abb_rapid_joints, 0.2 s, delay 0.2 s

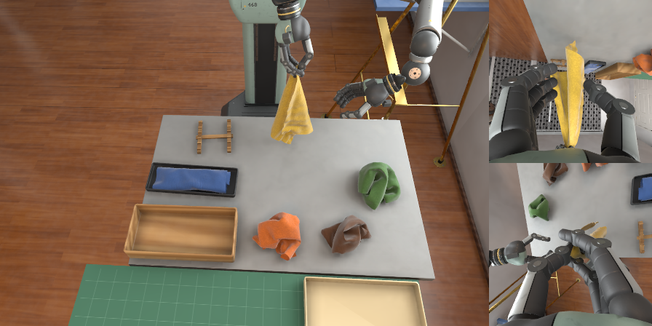R joints 144 0 -118 78 -52 38 -85, 602 94 1150, 38 24 -89, -3 -96 -27, 0, tips 0 2 142, 23 -7 143, 0 14 150, -23 -8 143. L joints 105 64 -103 89 -56 49 -45, 574 256 960, 5 -79 -61, 100 6 1, 39, tips 0 29 145, 23 -28 146, 0 -27 147, -23 -28 147. Torso joints 606. Base. Camera 1381 -3 1870, -54 -5 -84, -4 100 -4
T_ROB_R: MoveAbsJ [144.5,0.4,-118.1,78.0,-52.4,38.0,-85.3], vmax, fine, tool0;
T_ROB_R: g_MoveTo 0.0;
T_ROB_R: Set_thumb [0.0,1.9,142.5];
T_ROB_R: Set_index [23.0,-6.8,142.6];
T_ROB_R: Set_middle [0.0,14.2,150.4];
T_ROB_R: Set_ring [-23.0,-7.8,143.0];
T_ROB_L: MoveAbsJ [104.9,64.1,-102.6,88.8,-56.3,49.4,-44.8], vmax, fine, tool0;
T_ROB_L: g_MoveTo 38.9;
T_ROB_L: Set_thumb [0.0,29.1,145.3];
T_ROB_L: Set_index [23.0,-27.6,146.5];
T_ROB_L: Set_middle [0.0,-27.5,146.7];
T_ROB_L: Set_ring [-23.0,-27.6,146.8];
Set_torso [606.2];
Set_base [0.0,0.0,0.0];

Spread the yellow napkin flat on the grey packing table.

T_ROB_R: MoveAbsJ [143.4,2.1,-119.6,76.4,-52.4,38.7,-86.0], vmax, fine, tool0;
T_ROB_R: Set_thumb [0.0,12.0,136.1];
T_ROB_R: Set_index [23.0,-7.2,142.4];
T_ROB_R: Set_middle [0.0,-4.8,142.9];
T_ROB_R: Set_ring [-23.0,-8.5,142.2];
T_ROB_L: MoveAbsJ [98.7,66.4,-96.2,98.0,-47.0,41.8,-32.5], vmax, fine, tool0;
T_ROB_L: Set_thumb [0.0,28.9,145.3];
T_ROB_L: Set_index [23.0,-27.4,146.4];
T_ROB_L: Set_middle [0.0,-27.3,146.6];
T_ROB_L: Set_ring [-23.0,-27.4,146.7];
